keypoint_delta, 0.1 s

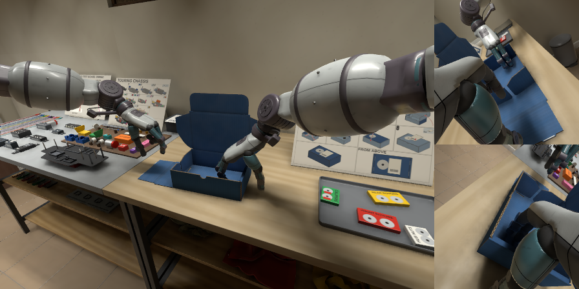R 62 400 539, 10 99 -4, -93 11 34, 100, tips 22 -2 153, 30 121 154, 6 116 154. L -249 342 674, 19 98 -6, -92 20 33, 47, tips 22 -10 153, 22 -100 150, 9 -54 93. Base. Camera 1279, -2 43 90, 100 4 0

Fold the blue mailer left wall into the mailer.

R498505501509496496501502498t500500500i500498500m500506501 L493519504504499499495501502t500496496i501503494m500500500 B500500500
